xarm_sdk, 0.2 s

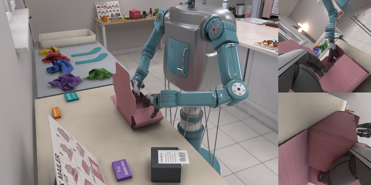R 418 -92 35, 84 -5 -55, 7 100 0, 0, tips 13 41 123, 17 53 124, 4 53 125. L 408 195 117, 8 -38 -92, 6 92 -38, 52, tips 15 -13 125, 21 -80 125, 4 -80 126. Base. Camera 890 1106 718, -38 -81 -44, -90 44 -3
right.set_servo_cartesian([418.5, -92.5, 35.4, 179.8, 56.9, 176.1])
right.set_gripper_position(0)
right.move_thumb(12.7, 40.8, 123.4)
right.move_index(16.7, 52.7, 124.4)
right.move_middle(4.0, 53.3, 124.6)
left.set_servo_cartesian([408.4, 195.4, 116.5, -157.8, 5.7, 178.8])
left.set_gripper_position(463)
left.move_thumb(15.3, -13.1, 124.6)
left.move_index(21.1, -80.2, 125.5)
left.move_middle(4.0, -80.5, 125.8)
base.move(0.0, 0.0, 0.0)

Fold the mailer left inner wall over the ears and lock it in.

right.set_servo_cartesian([419.2, -94.7, 27.8, 180.4, 58.7, 176.6])
right.move_thumb(18.7, 66.8, 111.4)
right.move_index(20.0, 36.0, 117.1)
right.move_middle(4.5, 46.6, 120.8)
left.set_servo_cartesian([418.4, 199.1, 103.8, -156.6, 10.2, 181.7])
left.set_gripper_position(569)
left.move_thumb(15.3, -5.1, 124.6)
left.move_index(21.1, -88.2, 125.5)
left.move_middle(4.0, -88.5, 125.8)
base.move(-0.1, 0.0, 0.0)
